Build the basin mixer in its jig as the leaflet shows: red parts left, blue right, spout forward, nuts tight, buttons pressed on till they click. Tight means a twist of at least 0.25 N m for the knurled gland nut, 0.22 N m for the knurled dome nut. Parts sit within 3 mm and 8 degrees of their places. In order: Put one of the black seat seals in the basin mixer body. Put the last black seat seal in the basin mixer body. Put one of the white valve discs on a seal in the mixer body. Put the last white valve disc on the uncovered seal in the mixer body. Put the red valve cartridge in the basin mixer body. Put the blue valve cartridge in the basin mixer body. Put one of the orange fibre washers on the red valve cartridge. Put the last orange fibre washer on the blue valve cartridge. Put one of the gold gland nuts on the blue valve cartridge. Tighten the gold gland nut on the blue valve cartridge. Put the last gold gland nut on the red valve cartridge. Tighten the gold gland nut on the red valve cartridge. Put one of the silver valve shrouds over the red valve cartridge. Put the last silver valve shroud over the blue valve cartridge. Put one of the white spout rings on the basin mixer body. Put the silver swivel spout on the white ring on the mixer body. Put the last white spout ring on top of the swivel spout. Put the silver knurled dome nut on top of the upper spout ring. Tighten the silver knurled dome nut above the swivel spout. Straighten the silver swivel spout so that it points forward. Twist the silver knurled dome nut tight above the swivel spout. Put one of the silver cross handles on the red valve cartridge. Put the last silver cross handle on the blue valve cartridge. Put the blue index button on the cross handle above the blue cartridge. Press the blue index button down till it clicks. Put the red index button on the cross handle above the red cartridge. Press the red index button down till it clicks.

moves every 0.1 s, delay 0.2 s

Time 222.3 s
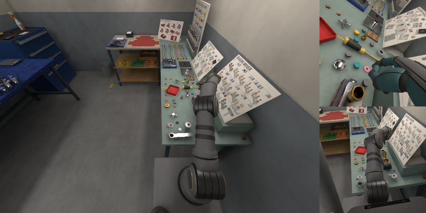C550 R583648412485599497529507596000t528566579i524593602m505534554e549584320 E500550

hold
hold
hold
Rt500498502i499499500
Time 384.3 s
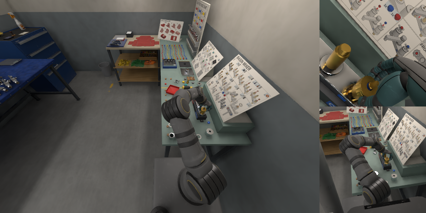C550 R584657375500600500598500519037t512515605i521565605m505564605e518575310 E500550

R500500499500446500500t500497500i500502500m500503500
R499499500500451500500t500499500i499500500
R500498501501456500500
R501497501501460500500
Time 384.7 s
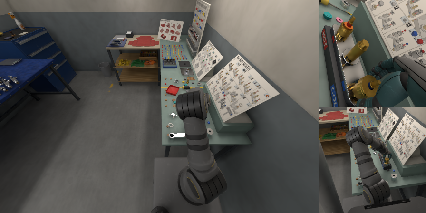C550 R584658374500600499573501568044t512511605i521568605m505568605e536561303 E500550

R501496501501462500500t501501500e571494473
R501496501501463501500e569502473
R501497501501460501500e570511473
R501497502501454502500
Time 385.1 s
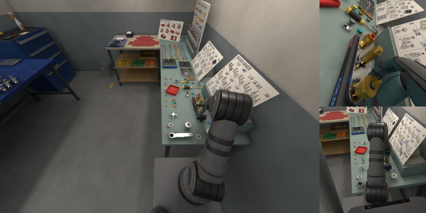C550 R583658374501600499534501594044t512511605i520568605m505568605e558558295 E500550

R501496502501447502500
R502496503501440502500e564540484
R502496502501435502500
R502498501501431502500
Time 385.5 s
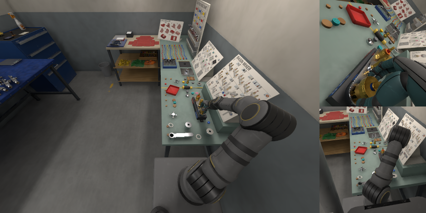C550 R583658375502600499473502596044t513511605i520568605m505568605e581566288 E500550

R501499500500433502500
R501501499500440502500
R501501498499453501500
R500501498499471501500
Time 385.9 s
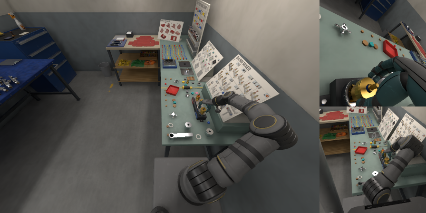C550 R583657376501600501419501558044t513511605i520567605m505568605e591582293 E500550

hold
R500500499
hold
hold
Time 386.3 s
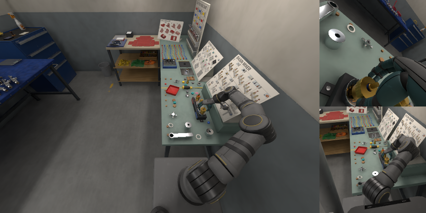C550 R583657375500600500404500528044t513511605i520567605m505568605e590588298 E500550

Rt500501500i500499500m501499500
R500500500500502500500t500505500i500495500m501495500
Rm500495500
R500500500500505500500t500505500i500495500m500495500
R500500500500516500500t500499500i500495500m500495500
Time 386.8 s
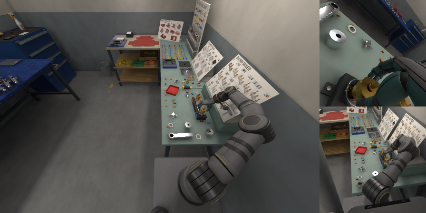C550 R584657375500600500404500529037t513514605i520564605m506564605e590588298 E500550

R500500500500529500500i500495500m500495500
R500499500500546500500t500509498i500497499m500497499
R501499500500558500500t501518496i499493498m499493497
R501500500500566500500t502525494i499490497m499490496
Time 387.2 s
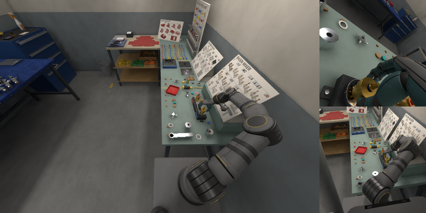C550 R583657375500600500416500554034t513514605i520560606m506561606e591582293 E500550

R500500500500568500500t502523494
R500500499500564500500t502523494i498489497m500488496
R501500499500559499500t502523494
R501500499500553499500
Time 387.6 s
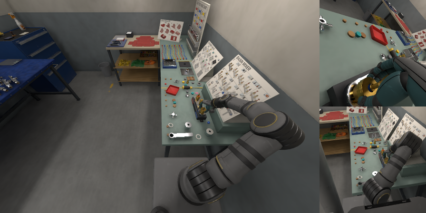C550 R583658375500600499475501597031t512516604i520560605m505561605e581566288 E500550

R501500499501546499500
R501500499501540500500
R501500499500536500500e433498523
R500500499499537500500
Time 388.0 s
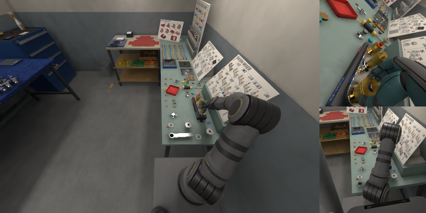C550 R584658375499600500531500595031t512517604i520561605m505561605e559558295 E500550

R500500498499540499500e426515524
R500500499499544498500e426523524
R501499499499550498500
R501499500499558498500
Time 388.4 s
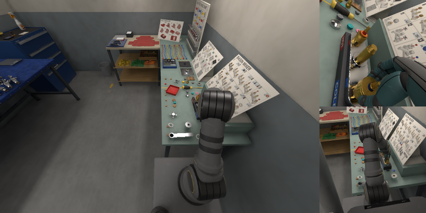C550 R584657375498600500569501572032t513517604i520561605m505561605e536561302 E500550

R500499500499561498500
R499499500499556498500
R499499500499543498500
R499499500499525499500
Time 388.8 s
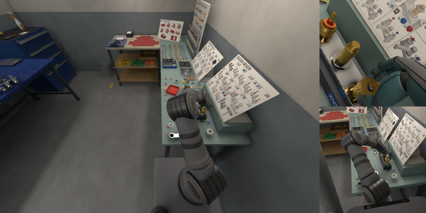C550 R584657375499600500599501515032t514517604i520561605m505561605e519575310 E500550

hold
R499499499
hold
hold
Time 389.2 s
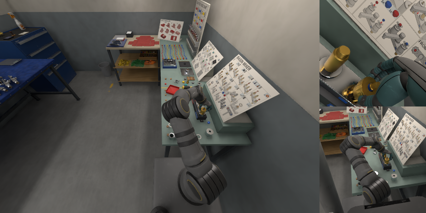C550 R584657375500600500600500492032t513517604i520561605m505561605e517581313 E500550

R499499499500499500500t500512498i499493499m500493498
R499499499500496500500t500501500i500499500m500499500
R499499500500485500500t500499500i500501500m500501500
R500499500500470500500t500499500i500501500m500501500
R500500500500453500500t499498500i500502500m500502500
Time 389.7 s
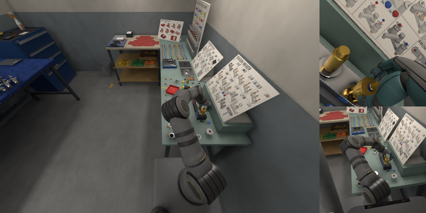C550 R584657375500600500600500497035t514515605i520562605m505563606e517580313 E500550

R501501499500442500500t499498500i500502500m500502500
R500501499500442500500t499496500i500505500m500505500
R500500500501446500500m500503500
R499499501501451500500t500498500i500502500
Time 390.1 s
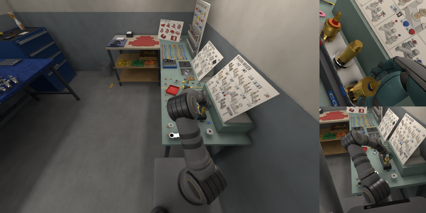C550 R584658374500600499585501552040t513513605i520565605m505566606e525567306 E500550

R500497501501456500500
R500496501501460500500
R501495502501463501500e571495473
R501496502501463501500e569503473
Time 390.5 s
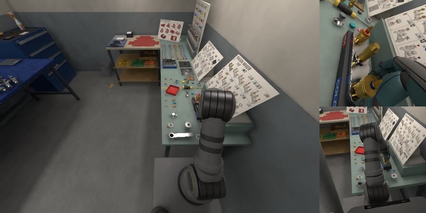C550 R583659374500600498548501588044t513511605i520567605m505567606e548558299 E500550

R501497502501459501500e570512473
R501497502501453501500
R501496502501446502500
R501495502502439502500
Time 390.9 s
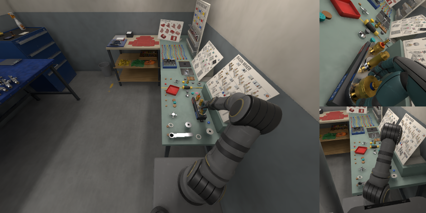C550 R583658375501600498497502600044t513511605i520567605m505567606e570561291 E500550

R502496502502434502500e552549497
R502497501502431502500
R502499501501433502500
R501500500500441501500
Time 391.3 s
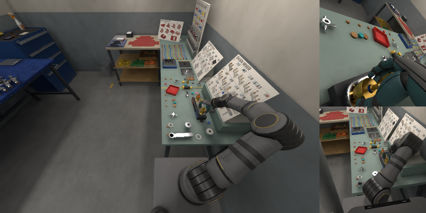C550 R583657375501600500437501578044t513511605i520567605m505567606e588575289 E500550

R501501499499455501500
R501501498499473500500
hold
hold
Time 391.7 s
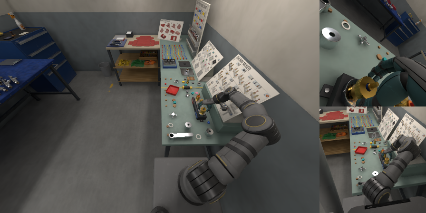C550 R584657375500600500405500531044t513511605i520567605m505567606e590588297 E500550

hold
hold
R500499501500501500500t500505500i500496500m500495500
R500499501500502500500t500506500i500495500m500494500
R500499500500503500500i500495500m500494500
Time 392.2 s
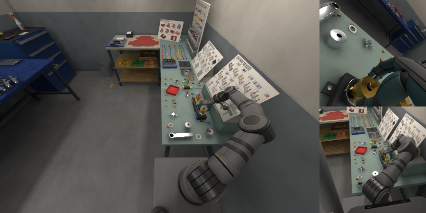C550 R584657375500600500404500528042t513512605i520567605m505566606e590588298 E500550

R500500500500505500500t499505500i500495500m500494500
R499500500500514500500t499500500i500499500m500499500
R500500500500526500500t501509498i499496499m500495498
R500500500500541500500t502518496i499493499m500492497
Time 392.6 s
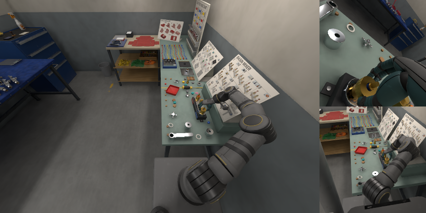C550 R584657375501600500406500534035t512515605i520562605m505561606e590587297 E500550

R500500500500552500500t504524494i499490498m499490496
R499499499500559501500t504523494
R499499499500561501500t504524493i498489497m499489496
R500499499501555500500m500489497
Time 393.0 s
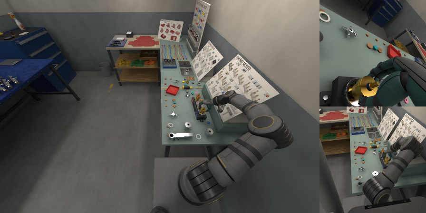C550 R584657375501600499436501577031t511517604i521561605m505560605e589576289 E500550

R500499499501545500500t505524494
R500499500501529500500t506524494
R500499500500515500500
hold
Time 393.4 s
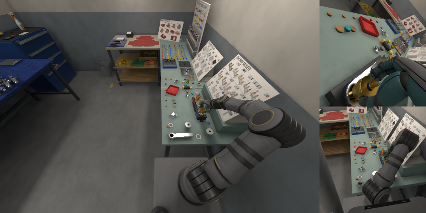C550 R584657375500600500485500599031t510517604i520561605m505560605e579564287 E500550

Rt508523494
hold
hold
R499501500500517500500
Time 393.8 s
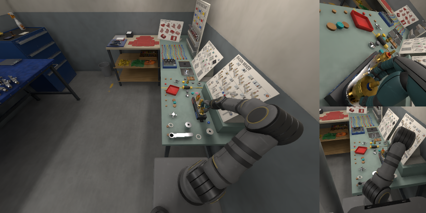C550 R584657375500600500489500599031t510517604i520561605m505560605e577563288 E500550

R499501500500531500500t508524493i498488497
R499499500500530500500
hold
R500499500500508500500
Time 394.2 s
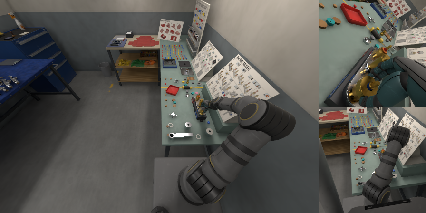C550 R584657375500600500513500599031t509517604i520561605m505560605e568560291 E500550

Rt511524493
hold
hold
hold
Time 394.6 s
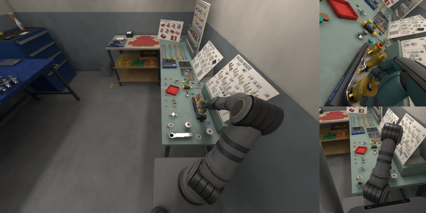C550 R584657375500600500519500598031t509517604i520561605m505560605e565559292 E500550

R500501500500512500500t512524493m499488496
R500501500500524500500
R499499500500525500500
hold
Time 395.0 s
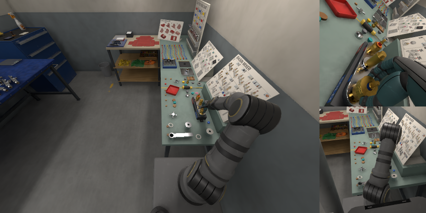C550 R584658375500600500528501596031t510517604i520561605m505560605e559558295 E500550

hold
Rt514524493
R500499500500502499500
hold
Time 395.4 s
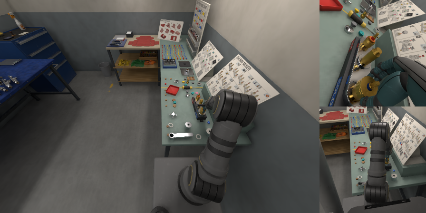C550 R584657375500600500541500591031t509517604i520561605m505560605e552558297 E500550

Rt515525492
hold
Rt510516496i498492498m500492497
Rt502504500i500498500m500498500
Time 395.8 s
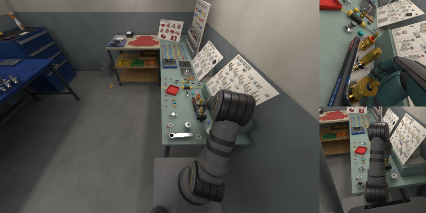C550 R584657375500600500541500591031t510517604i520561605m505560605e551558297 E500550

Rt500499500i500501500m500501500
Rt500499500i500501500m500501500
R500500500t501499500i500502500m500502500
Rt501498500i500502500m500502500
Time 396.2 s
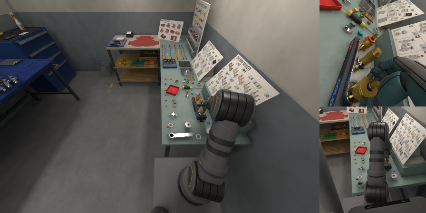C550 R584657375500600500542500591035t508515604i521563605m505562606e551558297 E500550

Rt502494500i500506500m500505500
Rt503495500i499505500m500504499
Rt503498500i499502500
hold
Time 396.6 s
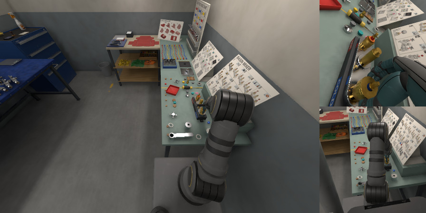C550 R584657375500600500542500591045t511510604i520568605m505567605e551558297 E500550

R501499500
R501494500t501501500
R501488500
R500481501
R500476500
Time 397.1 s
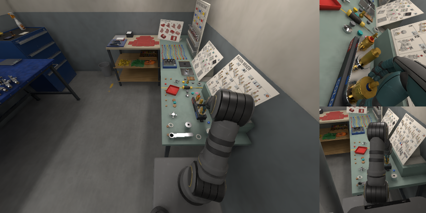C550 R584656375500600500542500591044t512511604i520567605m505567605e550557296 E500550

R500474500
R501476500
R500484500
hold
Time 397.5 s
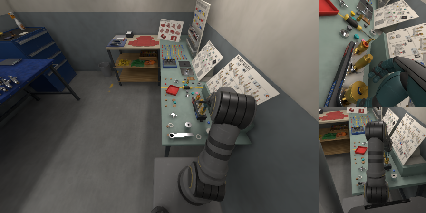C550 R584648375500600500542500591044t512511604i520567605m505567605e548555293 E500550

R500497501
hold
hold
R494494498500498500500t500499500i500501500m500501500
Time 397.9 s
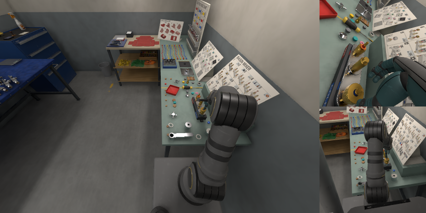C550 R584646375500600500542500591044t512511604i520567605m505567605e547554292 E500550

R485488496500495500500t500497500i500503500m500503500
R470484491500489500500
R455485487500484501500
R445489483500480501500
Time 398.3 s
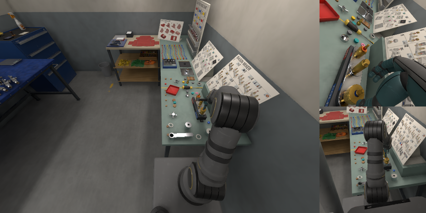C550 R579643374501600500537500593048t512509604i520570605m505570605e546552289 E500550

R440493482500478500500
R441498482500478500500
R446503484499480500500
R458508488499485501500
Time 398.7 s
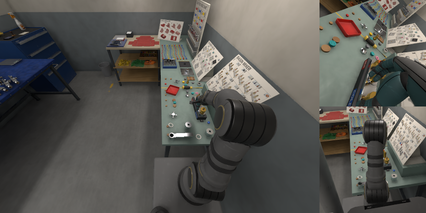C550 R561640368501600500515499599049t512508604i520570605m505570605e545548279 E500550

R472511492499490501500
R485509496
hold
R498501500500499500500
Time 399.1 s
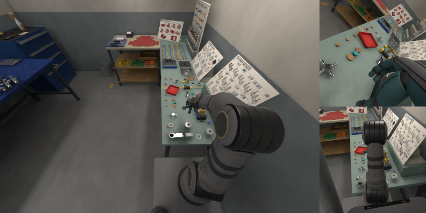C550 R549643364500600500500500600049t512508604i520570605m505570605e544548277 E500550

hold
hold
B500500499
B499502496
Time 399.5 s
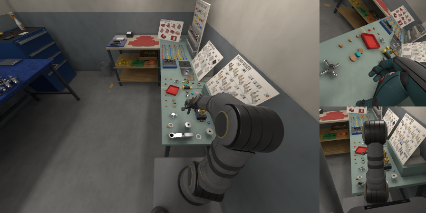C550 R549643364500600500500500600049t512508604i520570605m505570605e544548277 E500550

B498506490
R500500500 B497511483
B495515476
B493520469
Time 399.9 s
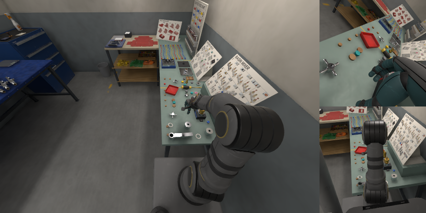C550 R549643364500600500500500600049t512508604i520570605m505570605e544548277 E500550

B492524463
B491528456
B490532449
B489536443
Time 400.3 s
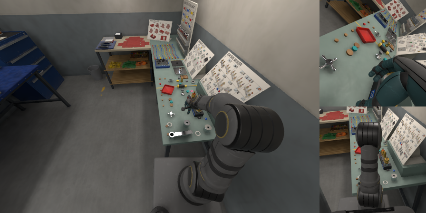C550 R549643364500600500500500600049t512508604i520570605m505570605e544548277 E500550

B489540438
B488543433
B487546429
B486548425
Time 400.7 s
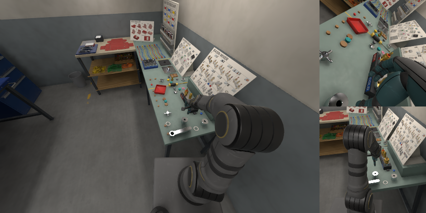C550 R549643364500600500500500600049t512508604i520570605m505570605e544548277 E500550

B486551421
B486553418
B485554415
B485555414
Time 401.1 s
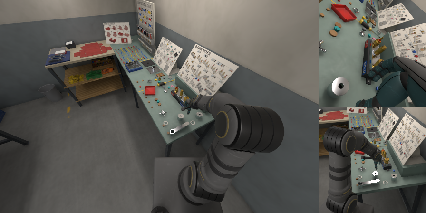C550 R549643364500600500500500600049t512508604i520570605m505570605e544548277 E500550

B485556413
B485557412
B485557411
B485556412
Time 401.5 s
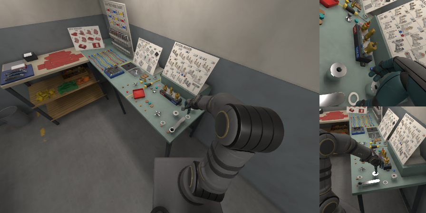C550 R549643364500600500500500600049t512508604i520570605m505570605e544548277 E500550

B485555414
B485554416
B486553418
B486551421
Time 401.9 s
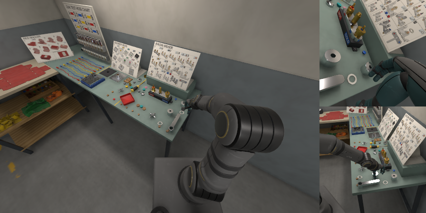C550 R549643364500600500500500600049t512508604i520570605m505570605e544548277 E500550

B487548424
B487546428
B488543433
B488539438
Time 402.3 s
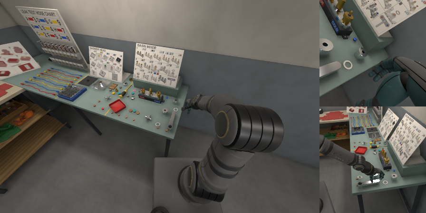C550 R549643364500600500500500600049t512508604i520570605m505570605e544548277 E500550

B489536443
B490532449
B492528456
B493524462
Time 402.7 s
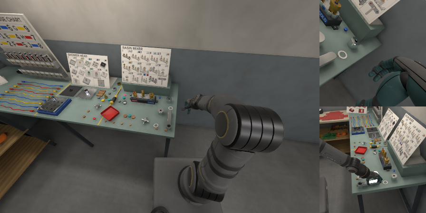C550 R549643364500600500500500600049t512508604i520570605m505570605e544548277 E500550

B494520469
B495516476
B496511483
B497506490
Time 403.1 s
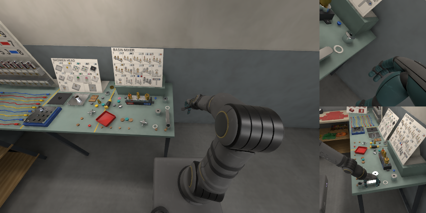C550 R549643364500600500500500600049t512508604i520570605m505570605e544548277 E500550

B499503496
B501505499
B502511500
B502518500
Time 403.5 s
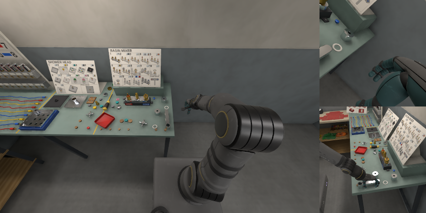C550 R549643364500600500500500600049t512508604i520570605m505570605e544548277 E500550

B502526500
B503533500
B505539500
B505544500
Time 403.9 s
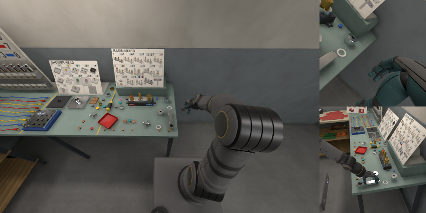C550 R549643364500600500500500600049t512508604i520570605m505570605e546548277 E500550

B506550500
B506555500
B507560500
B507564500
